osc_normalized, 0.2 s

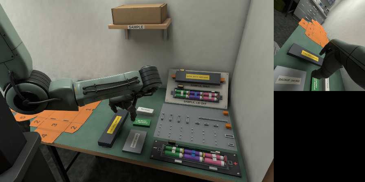R 270 -283 99, 21 -3 -98, 61 79 10, 50, tips 19 9 149, 19 103 150, 8 52 90, -14 48 80. Base. Camera -344 -315 578, 86 -4 -51, -9 -99 -6

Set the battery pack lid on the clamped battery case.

[0.110, 0.215, -0.170, -0.019, 0.072, 0.303, 0.15, 0.000, 0.000, 0.000, 0.000, 0.000, 0.000, 0.000, 0.000, 0.000, 0.000, 0.000, 0.000, 0.000, 0.000, 0.000]
